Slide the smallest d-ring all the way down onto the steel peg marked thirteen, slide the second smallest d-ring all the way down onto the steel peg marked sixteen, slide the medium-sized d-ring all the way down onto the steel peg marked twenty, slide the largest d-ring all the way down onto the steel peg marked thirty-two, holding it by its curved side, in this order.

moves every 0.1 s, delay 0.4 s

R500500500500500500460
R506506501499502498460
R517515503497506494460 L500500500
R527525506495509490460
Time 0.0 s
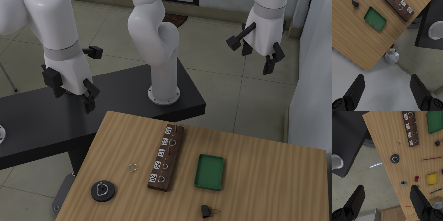C547 R446671418501600500583500444089e353628465 L564676460498600495456504589089e482630527

R533530507494512486473
R535531507494513484500
R536533507496514483500
R535532507497514483500
R533532506499514482500
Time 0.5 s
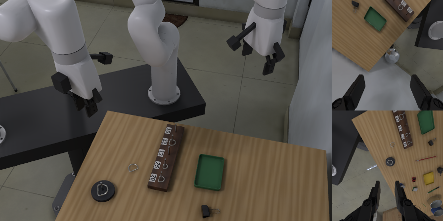C547 R453678419509600495577490437026e352628466 L564676460498600495456504590089e482630527

R532532507500514482500
R530531505501514482500
R529530505503513482500
R527530505504513482500
R524529504505513482500
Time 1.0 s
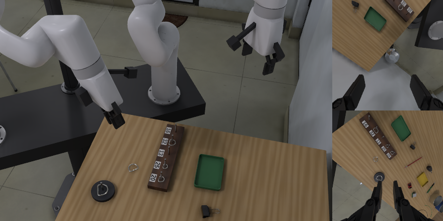C547 R470693422532594486555470422023e351628468 L564676460498600495456504590089e482630527

R524527504506512482500
R523528503508512483500
R521528502509512483500
R520526503509511483500
R518526502510511484500
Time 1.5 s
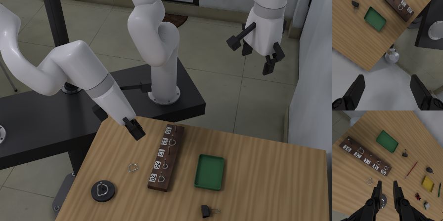C547 R483707424553583482527463411023e356629465 L564676461498600495456504590089e482630527

R517525501511511484500
R515525501511511484500
R514524501511510484500
R513524501512509484500
R512521500511508485500
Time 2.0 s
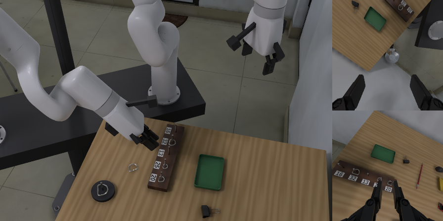C547 R493719425570569482501474403023e368632459 L564676460498600495456504590089e482630527

R509518500510507487500
R507511501506505491500
hold
hold
hold
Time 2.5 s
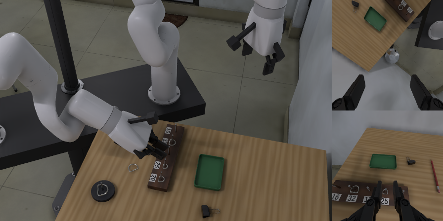C547 R499730425582554482482495402023e382641448 L564676460498600495456504590089e482630527

hold
hold
hold
hold
R500513500501501500500
R499526501501502500500
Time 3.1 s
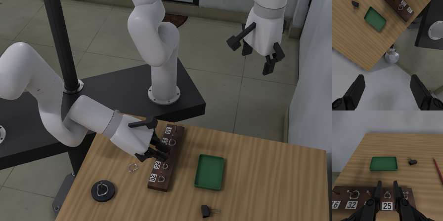C547 R500732425584550481478500402023e386645445 L564676460498600495456504590089e482630527

R499533501
R500525500
R501517499
R500511500
R500505500
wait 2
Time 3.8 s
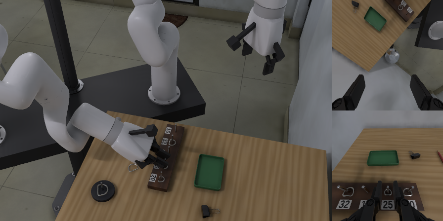C547 R500742425584550480477500403023e392650443 L564676460498600495456504590089e482630527

R499502500500501500493
hold
hold
R500502502500499501493
hold
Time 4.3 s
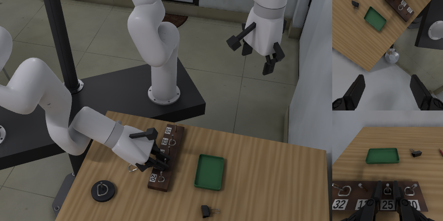C547 R500744425584550480477500403023e393652442 L564676461498600495456504590089e482630527

hold
hold
hold
R500491502
R500480501
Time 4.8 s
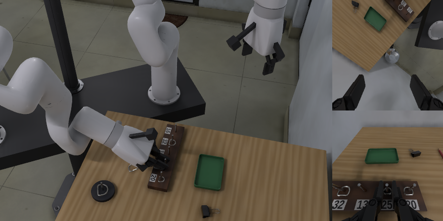C547 R500744425584550479476500403017e393652442 L564676460498600495456504590089e482630527

R500468500
R500466500
R502471509
R505477519
R507489530
R507498531500501500500
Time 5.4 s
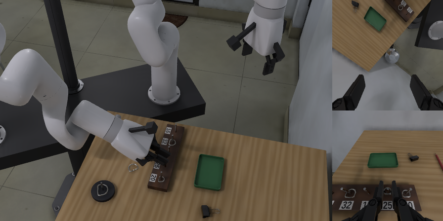C547 R500737425584550479476500403017e390648444 L564676460498600495456504590089e482630527

R506507522
R503511510
R500510500
hold
hold
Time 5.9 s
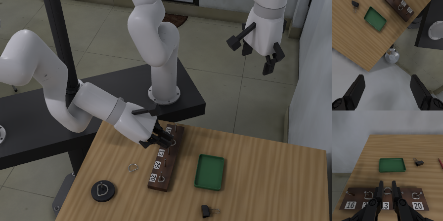C547 R502730436584550480477500403017e387643452 L564676460498600495456504590089e482630527

hold
R500511500
R500521500
R500529500
R501525500
R501519500
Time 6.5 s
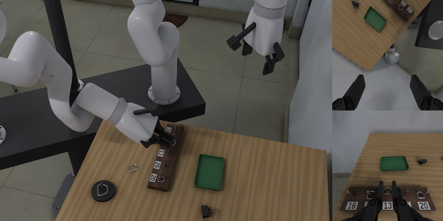C547 R503732437584550479476500403017e390645453 L564676461498600495456504590089e482630527

R500513500
hold
R500502500
hold
hold
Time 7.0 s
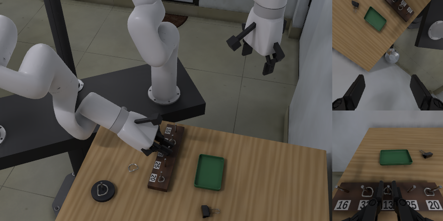C547 R503743437584550479476500403017e396651450 L564676460498600495456504590089e482630527

hold
R500500500500500500510
R500500500500500500506
hold
hold
hold
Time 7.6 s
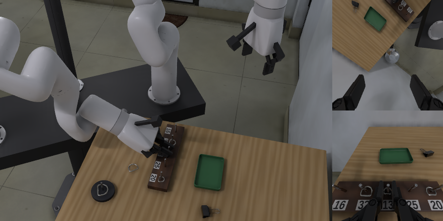C547 R503744437584550479476500403017e397652450 L564676460498600495456504590089e482630527

hold
R500490500500500500504
R500479500
R500468500
R499469499
R497473490501500502500
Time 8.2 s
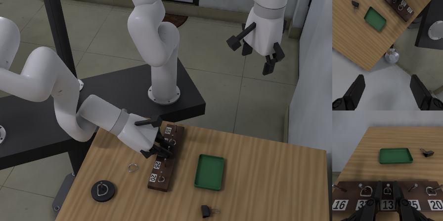C547 R503744437584550479476500403023e397652450 L564676460498600495456504590089e482630527

R495478479501499503500
R491486461501500504500
R488493451501499504500
R488500451501499503500
R489504458501499503500
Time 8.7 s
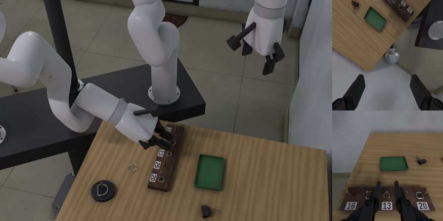C547 R502731435584551480476500403027e389645452 L564676461498600495456504590089e482630527

R494510477
R498512490
R500511498
hold
hold
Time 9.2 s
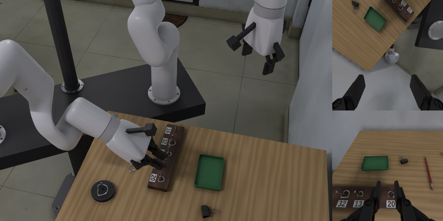C547 R497730415581556481477500403027e380642444 L564676461498600495456504590089e482630527

hold
hold
R500512500500501500500
R500524500
R500532500
R500525499
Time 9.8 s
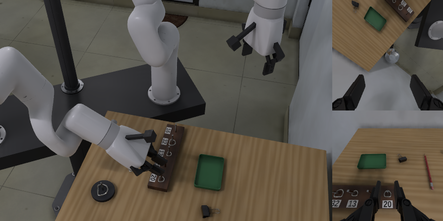C547 R497733414581556481477500403027e381644441 L564676460498600495456504590089e482630527

R500517500
R500511501
R500505500
hold
hold
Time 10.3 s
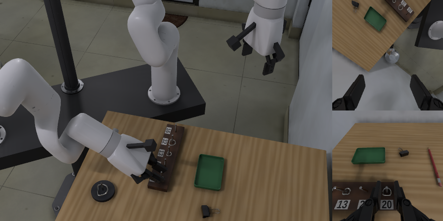C547 R497743413580556480476500403027e386649438 L564676460498600495456504590089e482630527

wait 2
R500501500500500500493
hold
R500501500500500501492
R500502500500500501493
hold
